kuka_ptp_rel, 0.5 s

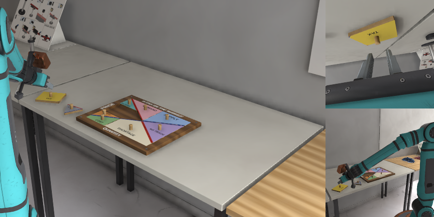R joints -70 -1 125 -75 27 95, 381 592 67, 64 48 -60, -60 80 0, 31. Base. Camera -124 -1105 776, 48 76 -43, 85 -53 1

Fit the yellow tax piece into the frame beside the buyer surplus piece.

PTP_REL {A1 0.93, A2 2.91, A3 0.61, A4 -7.25, A5 -1.41, A6 7.48}
